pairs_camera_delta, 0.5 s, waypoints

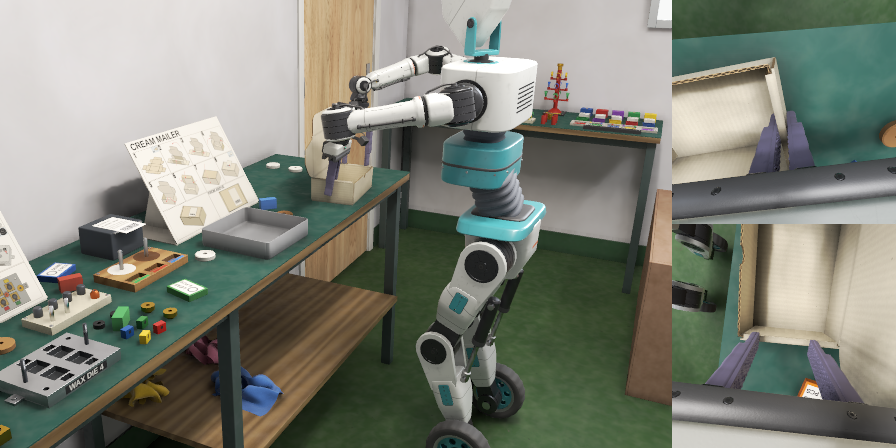R 68 -218 2368, -5 97 24, -93 -14 34, 70. L -20 -106 2198, -17 90 39, -36 31 -88, 10. Base. Camera 696, 1 -94 -34

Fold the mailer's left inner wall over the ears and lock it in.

R: position x=+2 y=+11 z=+6 rotation rx=+0.7 ry=-0.1 rz=-0.2 grip=+1 | L: position x=+7 y=+12 z=+7 rotation rx=-0.6 ry=-0.6 rz=-0.7 grip=-3 | base forward=+0 left=+0 turn_left=+0.0
